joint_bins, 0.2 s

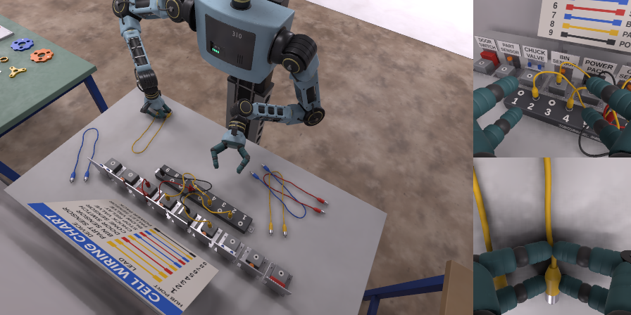R joints 13 77 -61 128 48 -65 136, 269 -287 -9, 0 0 -100, 19 -98 0, 0, tips 19 -7 108, 19 8 107, -19 12 107, -19 -12 107. L joints -17 25 -35 138 129 74 -28, 427 204 183, 88 31 -35, 33 -94 0, 64, tips 19 40 123, 19 -40 123, -19 -40 124, -19 40 124. Torso joints 769. Base. Camera 807 419 930, -49 -24 -84, -52 85 6

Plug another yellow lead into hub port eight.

129 130 130 132 131 126 129 0 128 128 128 128 128 128 128 128 128 128 128 128 128 128 128 128 128 128 128 145 128 128 128 128 128 128 128 128 128 128 128 128 128 128 128 128
